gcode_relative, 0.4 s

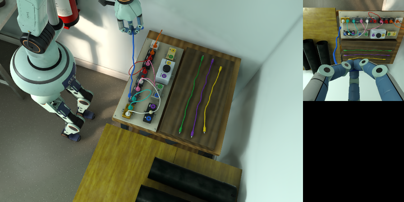R 438 3 1398, 14 1 -99, 49 87 8, 0, tips 0 -5 147, 5 3 147, -6 5 148. Base. Camera 653 -621 2196, -7 43 -90, 95 31 8

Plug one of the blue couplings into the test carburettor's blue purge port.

G91 G1 X0.0 Y0.0 Z0.0 A0.0 B0.0 C0.0 S29.8
M100 (base) 7.9 5.3 0.0
